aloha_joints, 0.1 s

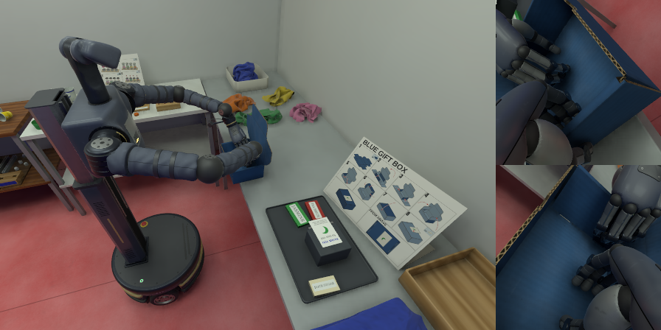R joints 83 22 -108 69 126 -42 -62, 580 -28 17, 4 1 -100, 3 100 1, 39, tips 15 19 124, 20 72 125, 4 73 125, -13 74 122, -27 77 109. L joints 64 39 -75 90 77 -54 -47, 580 119 32, 30 14 -94, -7 99 12, 22, tips 15 -29 122, 21 -67 124, 4 -66 124, -13 -67 122, -27 -69 109. Torso joints 646. Base. Camera 346 -945 867, 19 73 -66, 96 -27 -2
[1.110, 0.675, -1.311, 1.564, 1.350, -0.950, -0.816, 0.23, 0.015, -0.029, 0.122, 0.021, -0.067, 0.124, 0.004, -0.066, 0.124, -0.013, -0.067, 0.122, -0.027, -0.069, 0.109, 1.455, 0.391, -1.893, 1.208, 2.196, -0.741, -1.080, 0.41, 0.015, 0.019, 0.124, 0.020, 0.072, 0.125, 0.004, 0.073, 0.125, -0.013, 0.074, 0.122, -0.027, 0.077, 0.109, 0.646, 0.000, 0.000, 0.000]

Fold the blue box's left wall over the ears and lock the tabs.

[1.108, 0.668, -1.323, 1.540, 1.342, -0.961, -0.818, 0.07, 0.019, -0.057, 0.111, 0.020, -0.053, 0.120, 0.005, -0.061, 0.122, -0.013, -0.067, 0.122, -0.027, -0.069, 0.109, 1.421, 0.384, -1.881, 1.176, 2.208, -0.748, -1.118, 0.38, 0.015, 0.022, 0.124, 0.021, 0.072, 0.126, 0.004, 0.073, 0.125, -0.013, 0.075, 0.122, -0.027, 0.077, 0.109, 0.645, 0.000, 0.000, 0.000]
